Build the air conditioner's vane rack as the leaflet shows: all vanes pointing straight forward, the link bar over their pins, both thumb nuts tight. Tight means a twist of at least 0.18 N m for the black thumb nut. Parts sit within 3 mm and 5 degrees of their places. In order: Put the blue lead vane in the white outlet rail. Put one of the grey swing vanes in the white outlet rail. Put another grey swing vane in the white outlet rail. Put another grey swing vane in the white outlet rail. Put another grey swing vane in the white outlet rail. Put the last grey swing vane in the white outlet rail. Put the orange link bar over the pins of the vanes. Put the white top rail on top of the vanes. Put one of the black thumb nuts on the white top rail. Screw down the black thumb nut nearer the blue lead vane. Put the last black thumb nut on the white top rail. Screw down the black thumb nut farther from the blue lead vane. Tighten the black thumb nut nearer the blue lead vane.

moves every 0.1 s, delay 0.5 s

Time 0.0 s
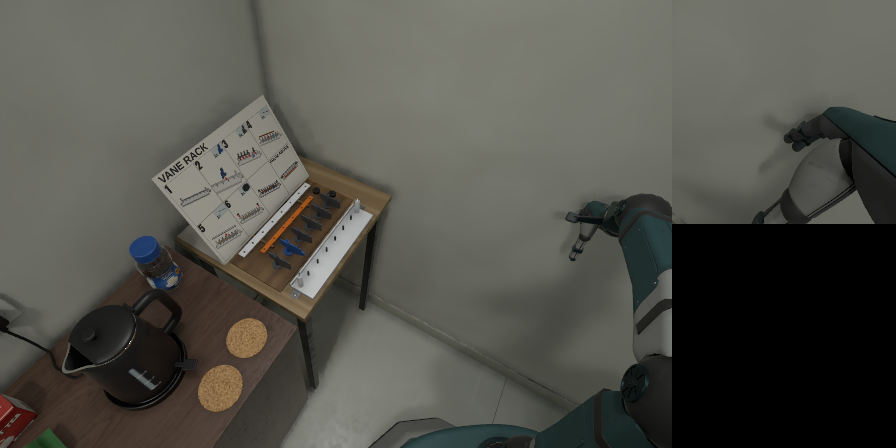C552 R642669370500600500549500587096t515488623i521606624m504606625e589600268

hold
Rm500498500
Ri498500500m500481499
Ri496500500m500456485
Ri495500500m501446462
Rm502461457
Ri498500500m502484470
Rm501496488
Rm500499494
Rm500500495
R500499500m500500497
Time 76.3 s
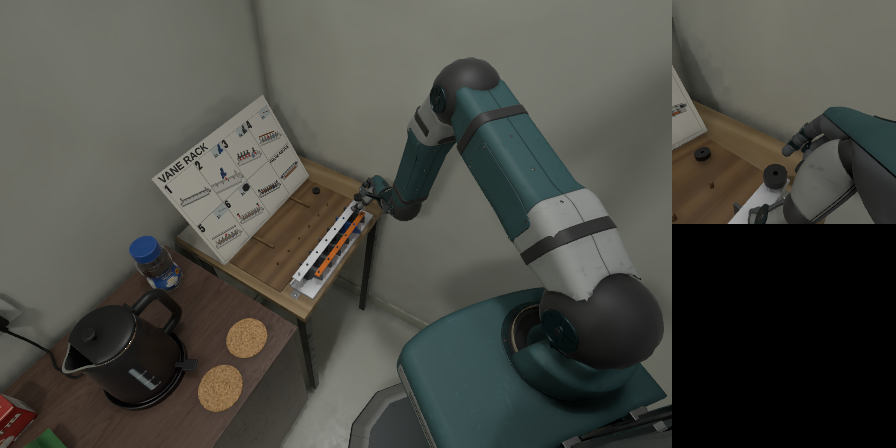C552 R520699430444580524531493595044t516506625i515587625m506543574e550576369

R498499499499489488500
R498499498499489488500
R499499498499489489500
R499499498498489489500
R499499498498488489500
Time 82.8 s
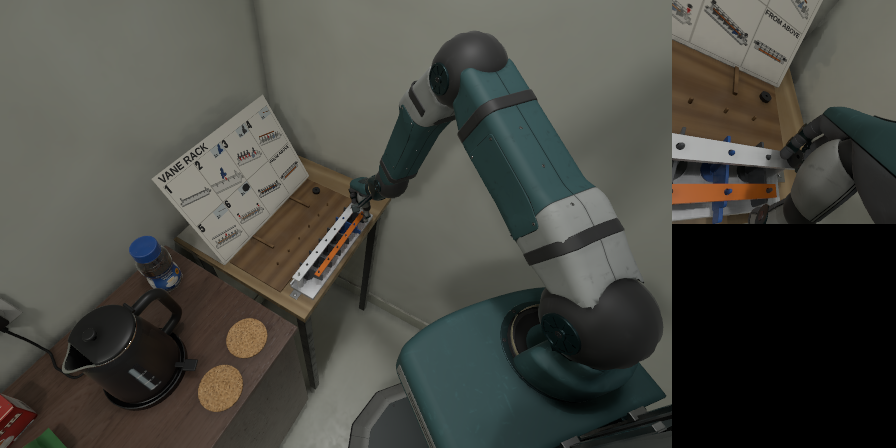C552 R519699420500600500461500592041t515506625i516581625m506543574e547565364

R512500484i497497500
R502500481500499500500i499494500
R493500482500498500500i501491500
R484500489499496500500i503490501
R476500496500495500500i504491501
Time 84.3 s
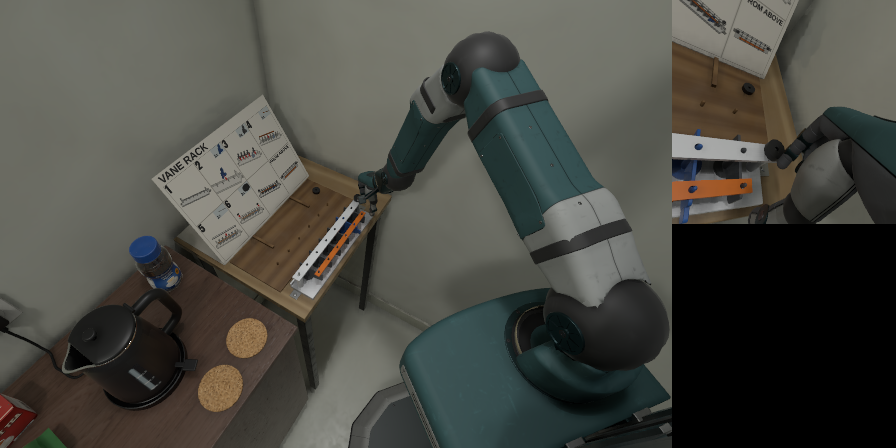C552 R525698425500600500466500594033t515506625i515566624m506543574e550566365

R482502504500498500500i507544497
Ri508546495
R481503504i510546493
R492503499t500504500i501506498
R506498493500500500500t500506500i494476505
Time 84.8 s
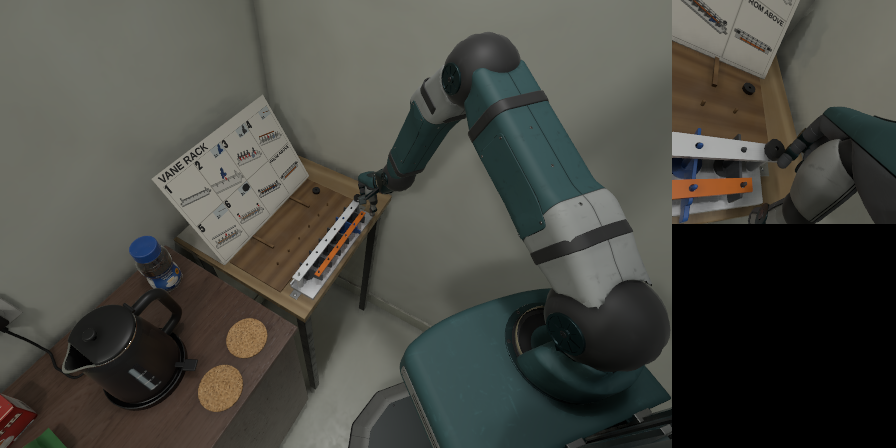C552 R525698424500600500466500594035t515507625i515569624m506543574e550566365

R514498489500501500500i493471506
R514500487500502500500t500504500i496477503
R514500486t500501500i499493502
R513496486t501512499i501480502m500500498
R506492491t502527495i504466499m500500497
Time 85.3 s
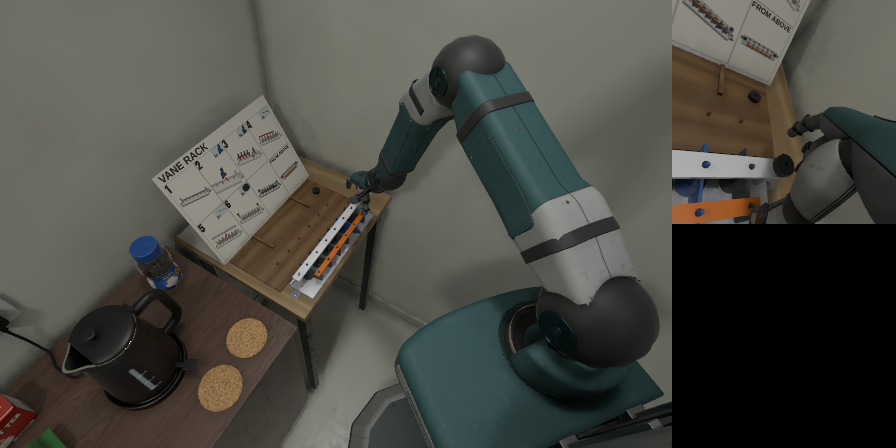C552 R521699425500600500464500593054t515509625i521611621m506543574e548567365

R498493500502495497500t503539488i504458491m500500497
R494498504505489494500t504538485i505462486m500500497
R494499506506487492500t498484504i498510502m500500502
R494500505507486492500m500500502
R493500505507486492500t498478506m500500502
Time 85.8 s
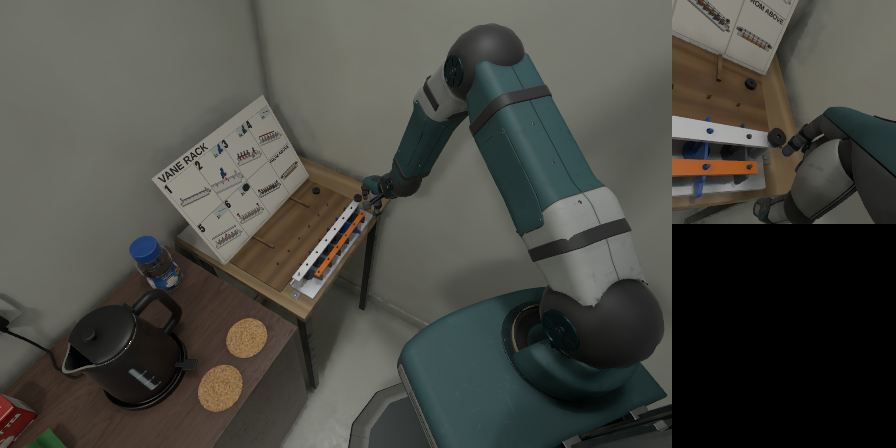C552 R528697419500600501467500594029t515519624i515582626m506543573e551563364

R493500505507486492500m500500502
R493500505507486492500
R492500504508486492500
R493500505508487492500
R494501505508487491500
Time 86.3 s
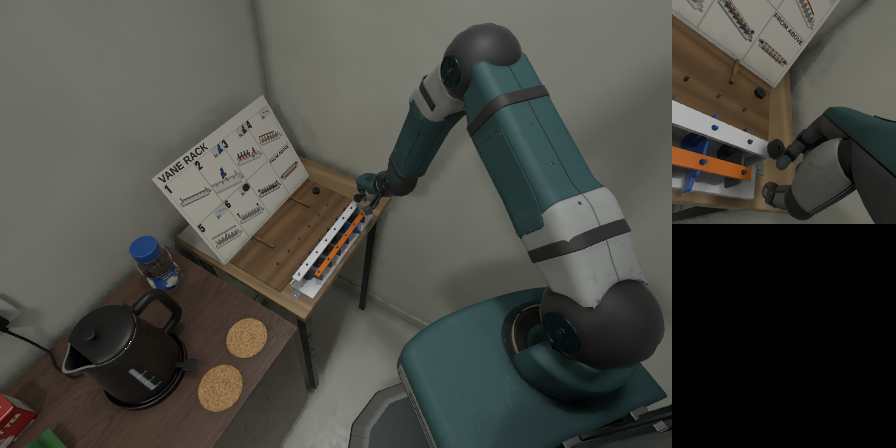C552 R526696422511599512447496585013t515527623i515568625m506543573e550562364

R494501505508487491500
R494501505508487491500
R493501505508488491500
R493501505508488491500
R495503504507489492500
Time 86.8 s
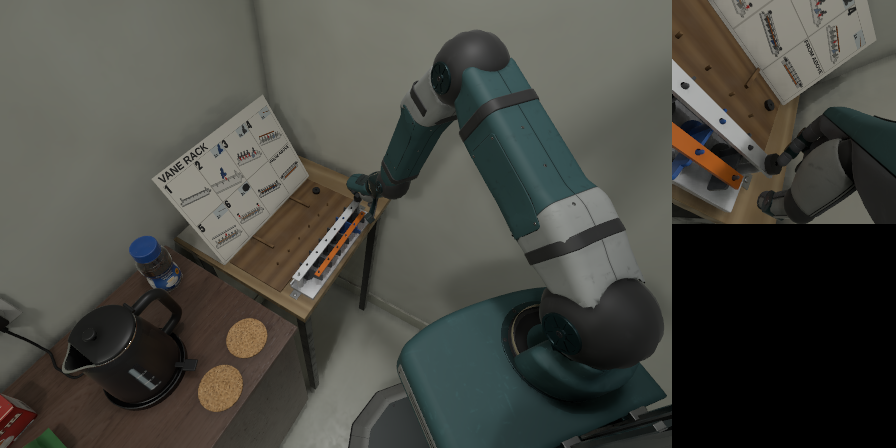C552 R523696425522593530427495568020t515522624i515571625m506543574e547564363

R496505503506492493500
R497508502504495496500
R499511501
R500509500
hold
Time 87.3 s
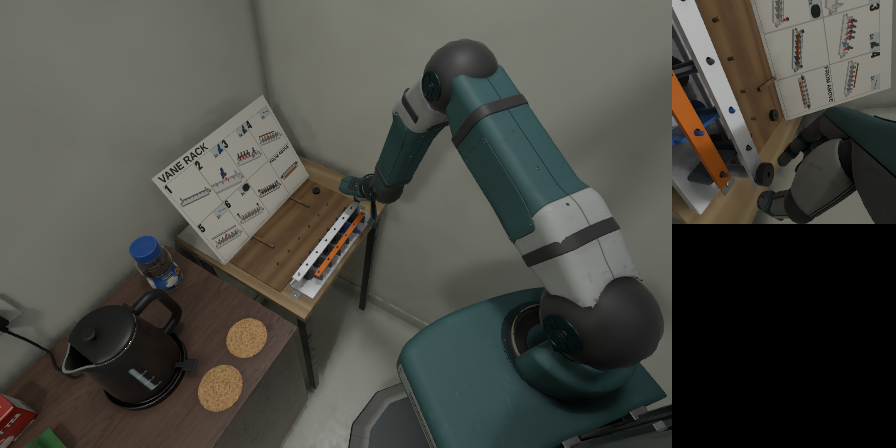C552 R519696429528583549412501548020t515522624i515571625m506543574e545567364

hold
hold
Rt500506500i500496500
hold
Rt500505500i500496500
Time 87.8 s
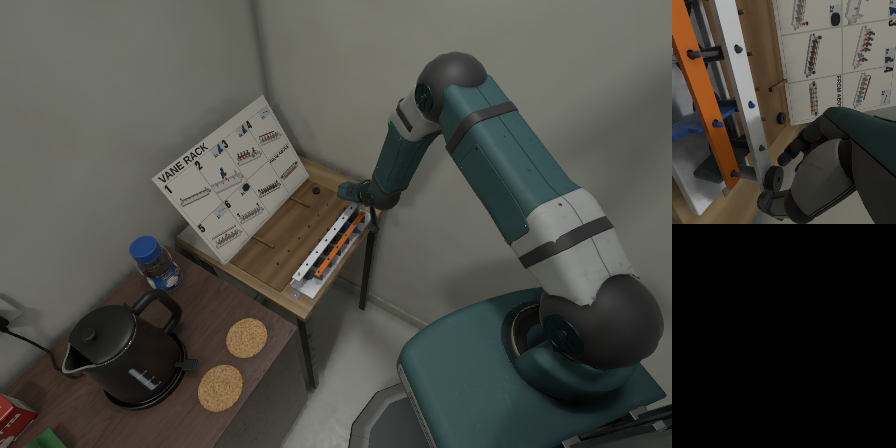C552 R519700430529579554410503543020t515522624i515571625m506543574e543572365

Rt500499500i500496500
Rt500499500i500496500
Ri500496500
Ri500495500
Rt501505499i501496499
Rt502521494i503481493m500500498
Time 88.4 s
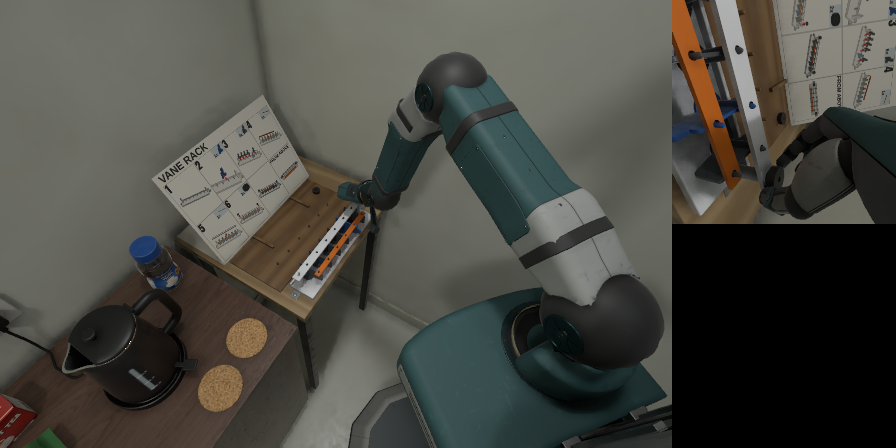C552 R519700430529579554410503543014t515526625i515567625m506543574e543572365

Rt504534487i506469485m500500497
R500499500498502501500t504537484i506465482m500500497
R501498502493506504500t502529488i505472487m500500497
R501498503489511506500t503532487i506470486m500500497
R501498503488512507500t504535484i506467482m500500497
R501498503489513507500t505536483i506465481m500500497
R502498504490513507500m500500497
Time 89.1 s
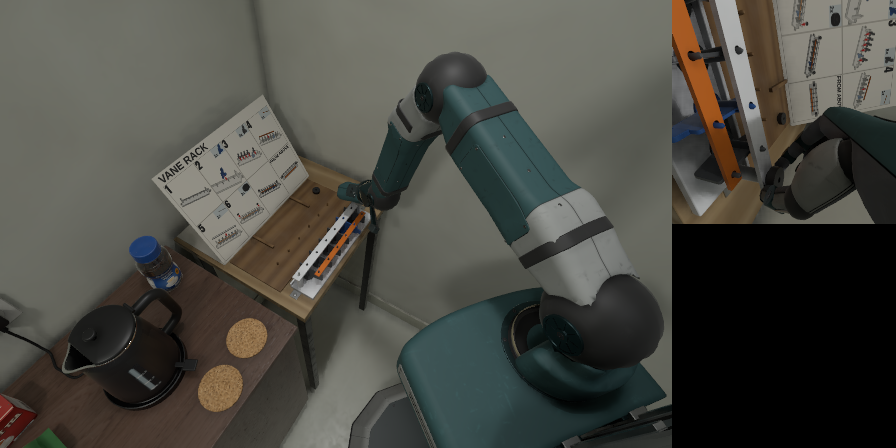C552 R519700430528579554410503543010t516528624i515562625m506543573e543572365

R502498503491513507500t505536483m500500497
R502499503492512507500m500500497
R502499503493512507500
R503499503493513507500i506466481m500501498
R503499503494513507500
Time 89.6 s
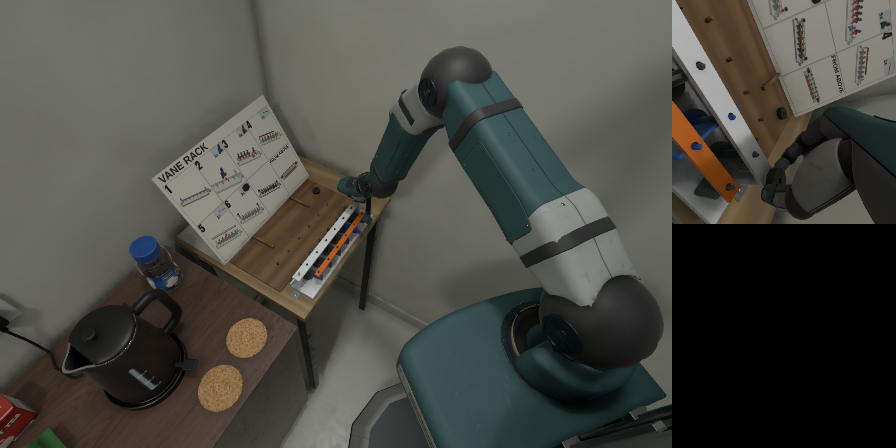C552 R518700430527590534418503558008t515529624i516562625m506544568e544570365

R503499502495512507500
R503499502495512507500
R503499502495513507500
R504499502495513507500
R504499502496513507500
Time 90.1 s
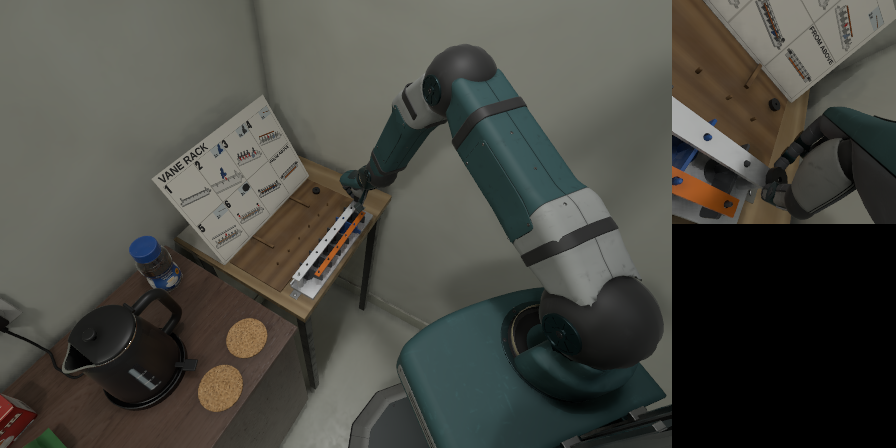C552 R518700430520597515434503575008t515530624i516562625m506544564e546570365

R504499502497512507500
R504499501497512507500
R504499501497513508500
R505499501497513508500t508536483
R505499501498511507500
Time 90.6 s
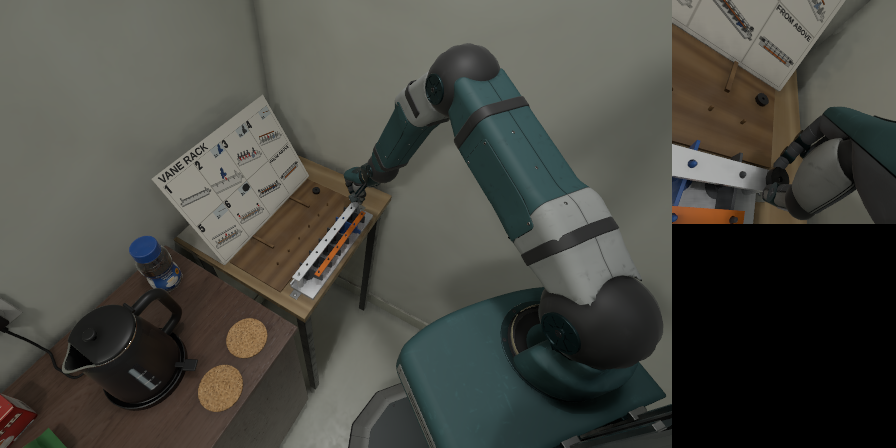C552 R518700430509600502452503588008t514530624i517562625m506545563e547570366

hold
hold
Rt508531486i504470485
Rt503514496i501487495
Rt500499500i500501500
